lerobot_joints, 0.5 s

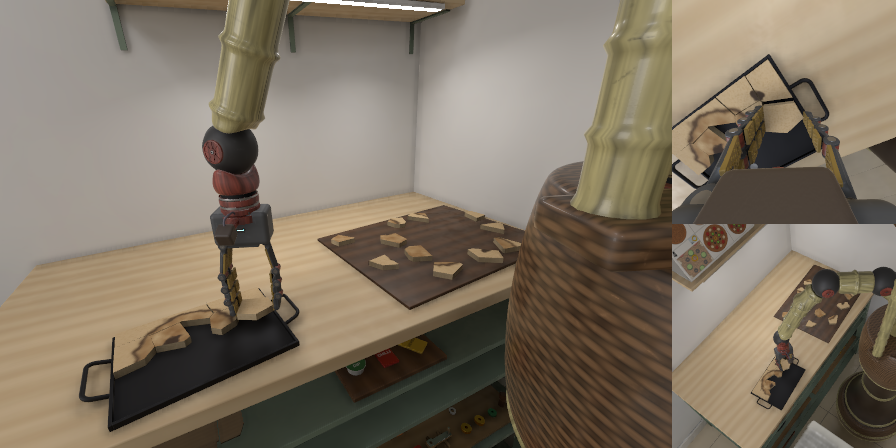R joints -66 43 29 84 0 24 66, 275 543 46, 0 0 -100, -1 -100 0, 63. Torso joints 410. Base. Camera -232 392 385, 93 -1 -36, -3 -100 -5
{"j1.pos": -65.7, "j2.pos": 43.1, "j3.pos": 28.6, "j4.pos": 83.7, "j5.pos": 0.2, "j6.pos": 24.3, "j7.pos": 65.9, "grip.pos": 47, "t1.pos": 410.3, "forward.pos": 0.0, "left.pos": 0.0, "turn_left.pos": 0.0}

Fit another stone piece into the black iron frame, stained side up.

{"j1.pos": -65.5, "j2.pos": 44.3, "j3.pos": 28.5, "j4.pos": 82.6, "j5.pos": 0.2, "j6.pos": 24.0, "j7.pos": 65.8, "grip.pos": 44, "t1.pos": 410.3, "forward.pos": 0.3, "left.pos": -0.2, "turn_left.pos": 0.0}
